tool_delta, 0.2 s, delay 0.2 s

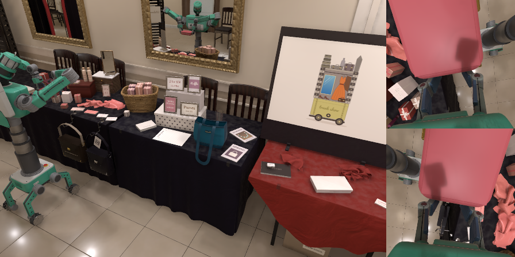R -1242 1078 2372, -24 96 13, 46 0 89, 45. L -1424 1078 2467, 24 96 -12, -46 0 -89, 44. Base. Camera 1345, 0 52 85, 100 1 0

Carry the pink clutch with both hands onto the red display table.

R504499500500501499499 L503501499500501500499 B497481500
